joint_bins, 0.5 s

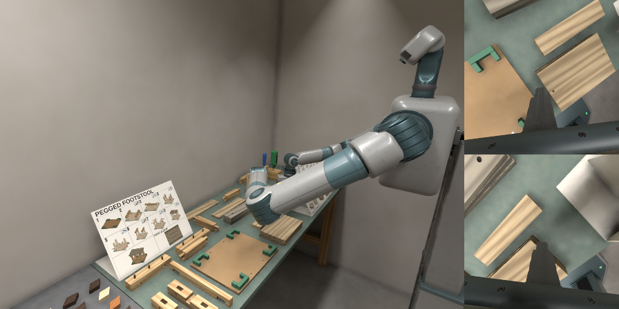R joints 47 36 -68 89 60 -78 101, 589 -203 92, 0 12 -99, -80 -60 -7, 0. L joints 52 26 -74 91 64 -77 35, 583 65 127, -1 -23 -97, -41 -89 21, 0. Torso joints 932. Base. Camera 27 1078 823, 57 -77 -31, -80 -60 1

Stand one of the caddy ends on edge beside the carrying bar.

128 128 128 128 128 128 128 0 120 125 126 116 121 138 124 0 128 128 128 128
